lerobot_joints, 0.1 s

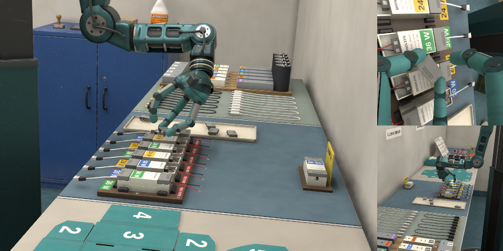R joints 36 2 91 -40 -90 -160, 200 -228 85, -65 8 -76, -23 93 29, 40, tips 0 -31 152, 20 12 150, -27 15 152. Torso joints 828. Base. Camera -401 -1351 462, 49 82 -28, 86 -50 5
{"j1.pos": 35.6, "j2.pos": 2.1, "j3.pos": 90.7, "j4.pos": -39.5, "j5.pos": -90.3, "j6.pos": -159.7, "grip.pos": 27, "thumb_x.pos": 0.0, "thumb_y.pos": -30.7, "thumb_z.pos": 152.2, "index_x.pos": 20.5, "index_y.pos": 11.8, "index_z.pos": 150.3, "middle_x.pos": -26.8, "middle_y.pos": 15.5, "middle_z.pos": 151.8, "t1.pos": 828.3, "forward.pos": 0.0, "left.pos": 0.0, "turn_left.pos": 0.0}

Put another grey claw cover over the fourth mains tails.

{"j1.pos": 48.0, "j2.pos": 10.6, "j3.pos": 79.9, "j4.pos": -38.8, "j5.pos": -88.7, "j6.pos": -155.8, "grip.pos": 17, "thumb_x.pos": 0.0, "thumb_y.pos": -24.9, "thumb_z.pos": 150.1, "index_x.pos": 19.7, "index_y.pos": 11.3, "index_z.pos": 149.5, "middle_x.pos": -20.2, "middle_y.pos": 11.7, "middle_z.pos": 149.9, "t1.pos": 828.3, "forward.pos": 0.0, "left.pos": 0.0, "turn_left.pos": 0.0}
